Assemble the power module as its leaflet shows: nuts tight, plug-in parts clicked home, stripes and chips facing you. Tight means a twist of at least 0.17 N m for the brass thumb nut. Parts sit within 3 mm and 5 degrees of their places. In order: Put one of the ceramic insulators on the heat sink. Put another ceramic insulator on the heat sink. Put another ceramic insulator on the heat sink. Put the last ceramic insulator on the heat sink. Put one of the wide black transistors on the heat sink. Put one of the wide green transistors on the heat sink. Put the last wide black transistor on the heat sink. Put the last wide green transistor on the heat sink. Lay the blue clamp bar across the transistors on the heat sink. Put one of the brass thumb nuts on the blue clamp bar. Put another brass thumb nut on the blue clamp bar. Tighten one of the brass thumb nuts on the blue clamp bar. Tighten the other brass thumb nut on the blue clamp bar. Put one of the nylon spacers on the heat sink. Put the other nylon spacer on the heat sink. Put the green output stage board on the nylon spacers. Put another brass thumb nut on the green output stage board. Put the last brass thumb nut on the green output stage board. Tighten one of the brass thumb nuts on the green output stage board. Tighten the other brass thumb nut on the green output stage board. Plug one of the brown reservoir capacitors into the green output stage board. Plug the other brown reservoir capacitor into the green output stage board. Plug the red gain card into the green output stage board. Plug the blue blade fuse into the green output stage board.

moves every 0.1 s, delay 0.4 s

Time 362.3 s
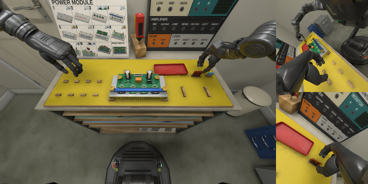C558 R585583342500600500501500600034t514522625i524571625m507571626r490540566l478539560e632530253 L435566317500600500402500517034t515478624i524429625m507429625r490460566l479461560e374534260 E500545

R500506499t500498501e501506501
R500504499m500502501r500500501l500500501e501506501
R500502499e501506501
hold
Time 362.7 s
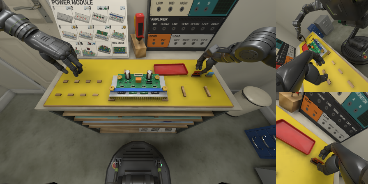C558 R584587342500600500501500600018t515532624i523564625m506564625r490540566l479539559e632532254 L435566317500600500402500517034t515478624i524429625m507429625r490460566l479461560e374534260 E500545

hold
hold
hold
hold
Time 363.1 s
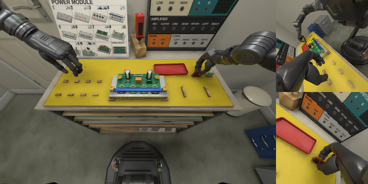C558 R584589341500600500501500600019t515530625i524564625m506565625r490541566l479539560e632534254 L435566317500600500402500517034t515478624i524429625m507429625r490460566l479461560e374534260 E500545

hold
R499498499
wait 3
Rt500506500i500495500m500495500
hold
Rt500506500i500494500m500495500
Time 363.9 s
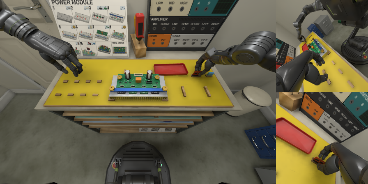C558 R584589341500600500501500600020t515530625i524564625m506565625r490541566l479539560e632534254 L435566317500600500402500517034t515478624i524429625m507429625r490460566l479461560e374534260 E500545

Rt500505500i500494500m500495500
Rt500505500i500494500m500495500
Rt500505500i500494500m500495500
Rt500505500i500495500m500495500
Rt500505498i499497499m500498499
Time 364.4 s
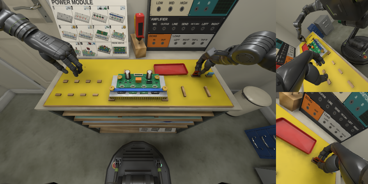C558 R584589341500600500501500600008t515536625i524559626m506559626r490541566l479539560e632534254 L435566317500600500402500517034t515478624i524429625m507429625r490460566l479461560e374534260 E500545

Rt501513495i498494497m500496497r500500498l500500498
Rt502521491i498491496m500492495r500500497
R500497499t502522491i498490495m499491495l501500497
R500493499i497489495m499490495r500500497
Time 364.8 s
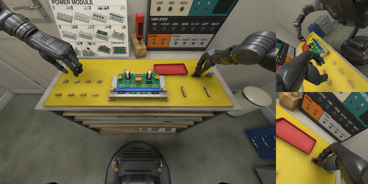C558 R584589341500600500501500600000t515539625i524553626m506554626r490541566l479539560e632534254 L435566317500600500402500517034t515478624i524429625m507429625r490460566l479461560e374534260 E500545

R500488499r500500497l501501497
R500483499
R500473499r500500497l500500498
R499460499t503520491l500500498
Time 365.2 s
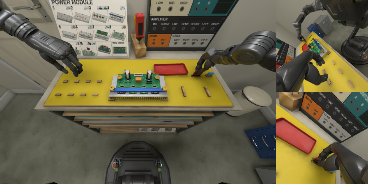C558 R584589341500600500501500600000t515542624i524553625m506554625r490540563l479539557e632534254 L435566317500600500402500517034t515478624i524429625m507429625r490460566l479461560e374534260 E500545

R495450499e495481501
R488448498r500501497l500501498
R476453497
R462465495
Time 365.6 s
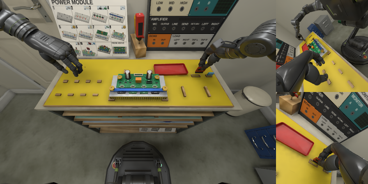C558 R584580341500600500501500600000t515542624i523553625m506554625r490540560l479540554e632532254 L435566317500600500402500517034t515478624i524429625m507429625r490460566l479461560e373534260 E500545

R453478494r500501499l500501499
R448489493e477475522
R445496493
R445499493r499501499
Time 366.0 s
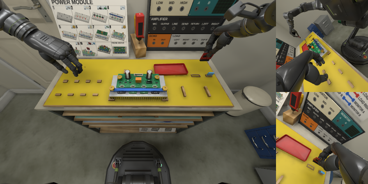C558 R577560341500600500501500600000t515542624i523553625m506554625r490541557l479541552e629524256 L435566317500600500402500517034t515478624i524429625m507429625r490460566l479461560e374534260 E500545

R446500493
R446499492e466480524
R446499493e463479522
R446498493e460481522
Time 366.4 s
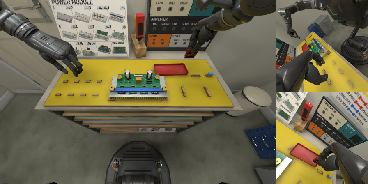C558 R555556338500600500501500600000t515542624i523553625m506554625r490542557l478542551e620514265 L435566317500600500402500517034t515478624i524429625m507429625r490460566l479461560e374534260 E500545

R446500493e458485522
R447502493e456488520
R449510493e456493520
R454520493e459500520
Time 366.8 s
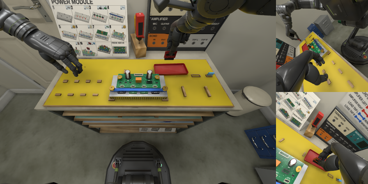C558 R532556335501600500501500600000t515542624i523553625m506554625r490542556l478542551e606506275 L435566317500600500402500517034t515478624i524429625m507429625r490460566l479461560e374534260 E500545

R466530495e468506518
R481536497e478510515
R493532498
R499522498
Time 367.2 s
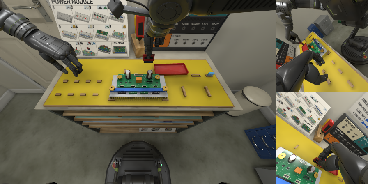C558 R510559333501600500501500600000t515542624i523553625m506554625r490542556l478542551e587500284 L435566317500600500402500517034t515478624i524429625m507429625r490460566l479461560e374534260 E500545

R501511499
R501504499
hold
R501499499500499500500
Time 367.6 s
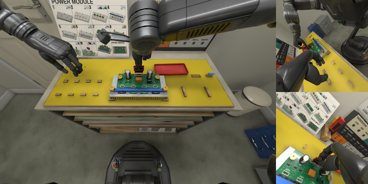C558 R502573332500600500501500600000t515542624i523553625m506554625r490542556l478542551e577503290 L435566317500600500402500517034t515478624i524429625m507429625r490460566l479461560e374534260 E500545

hold
hold
R502499499503501501500
R503500500504502502500
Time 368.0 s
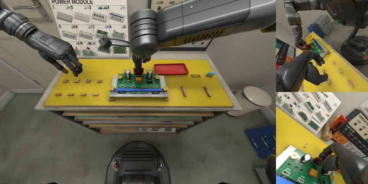C558 R502575332500600500501500600000t515542624i523553625m506554625r490542556l478542551e577505291 L435566317500600500402500517034t515478624i524429625m507429625r490460566l479461560e374534260 E500545

R502501500503501501500
R501501500
R501501499
R501502499
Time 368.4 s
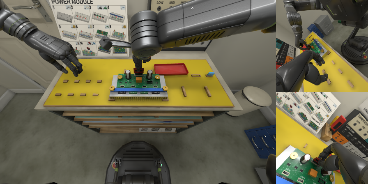C558 R502575332499600502501498600000t515542624i523553625m506554625r490542556l478542551e577505291 L435566317500600500402500517034t515478624i524429625m507429625r490460566l479461560e374534260 E500545

R501502499
R501502499
R501502499
R501503498
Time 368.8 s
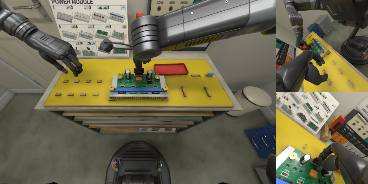C558 R502576332499600504502496600000t515542624i523553625m506554625r490542556l478542551e578505291 L435566317500600500402500517034t515478624i524429625m507429625r490460566l479461560e374534260 E500545

R501504499
R501503499
R501503499
hold
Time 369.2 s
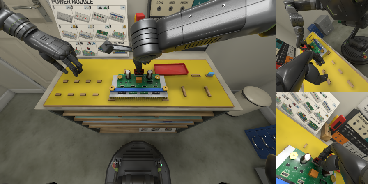C558 R502578332499600504502496600000t515542624i523553625m506554625r490542556l478542551e577506291 L435566317500600500402500517034t515478624i524429625m507429625r490460566l479461560e374534260 E500545

hold
R502501499
R502499499
R501498499
R501497499
hold
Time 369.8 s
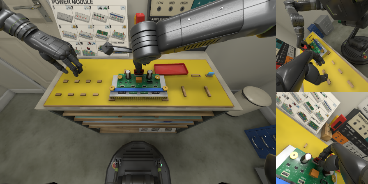C558 R502578332499600504502496600000t515542624i523553625m506554625r490542556l478542551e577507292 L435566317500600500402500517034t515478624i524429625m507429625r490460566l479461560e374534261 E500545

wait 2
Rt501510497i499494498m500495498
Rt500499500i500499500m500499500
Ri500501500m500501500
Rt500499500i500502500m500502500
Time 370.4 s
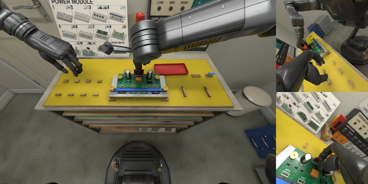C558 R502578332499600504502496600000t515542624i523553625m506554625r490542556l478542551e577506292 L435566317500600500402500517034t515478624i524429625m507429625r490460566l479461560e374534260 E500545

Rt500499499i500502499m500502499
Rt500498500i500503500m500503500
Rt500493500i500506500m500506500r500500503l501498502
Rt500493500i500506500r500499504l501497503
Rr500498507l500498505
Rt500497500
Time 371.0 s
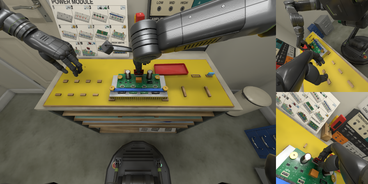C558 R502578332499600504502496600002t515539624i523556626m506556625r490542556l478542551e577506292 L435566317500600500402500517034t515478624i524429625m507429625r490460566l479461560e374534260 E500545

Rr500500504l500500503
Rr500500502
Rr500500502l501500502
hold
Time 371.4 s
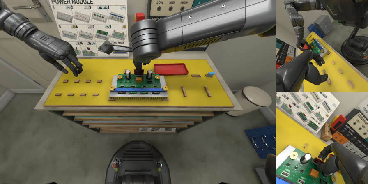C558 R502578332499600504502496600014t515533624i523562625m506562625r490541560l479539554e577506292 L435566317500600500402500517034t515478624i524429625m507429625r490460566l479461560e374534260 E500545

Rr500500502l501500502
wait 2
R501500499
R501497499
R501493499
R505486500500499500500
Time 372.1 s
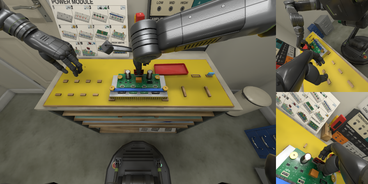C558 R502578332499600504502496600016t515531624i523562625m506562625r490541566l479539559e577506292 L435566317500600500402500517034t515478624i524429625m507429625r490460566l479461560e374534260 E500545

R512482500500495500500
R521479501501491500500e528495486
R530480502500487500500e538500483
R528486502500488500500e536504485
R518499500500492500500
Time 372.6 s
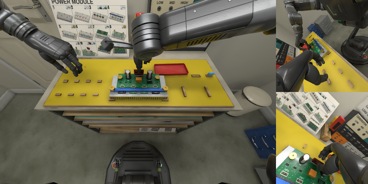C558 R503574332499600504500496600016t515531624i523562625m506562625r490541566l479539560e579505291 L435566317500600500402500517034t515478624i524429625m507429625r490460566l479461560e374534260 E500545

R508506500
R502504500500499500500
R501501499
hold
